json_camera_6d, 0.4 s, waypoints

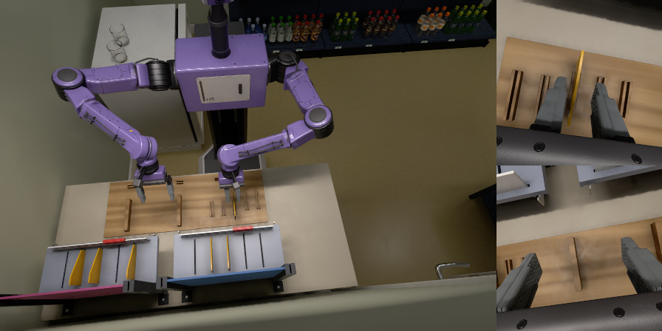R -330 115 1015, 4 83 56, -100 8 -5, 94. L -61 133 1132, 4 82 57, -99 9 -5, 31. Base. Camera 1205, 1 -43 -90
{"right": {"position": [-0.330, 0.115, 1.015], "rotation": [0.085, 0.557, -0.826, -0.995, 0.084, -0.046], "gripper": 0.094}, "left": {"position": [-0.061, 0.133, 1.132], "rotation": [0.094, 0.567, -0.818, -0.995, 0.089, -0.053], "gripper": 0.031}, "base": [0.000, 0.000, 0.000]}

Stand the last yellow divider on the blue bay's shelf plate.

{"right": {"position": [-0.330, 0.116, 1.015], "rotation": [0.085, 0.557, -0.826, -0.995, 0.084, -0.045], "gripper": 0.094}, "left": {"position": [-0.060, 0.159, 1.183], "rotation": [0.093, 0.567, -0.819, -0.995, 0.087, -0.052], "gripper": 0.023}, "base": [0.000, 0.000, 0.000]}
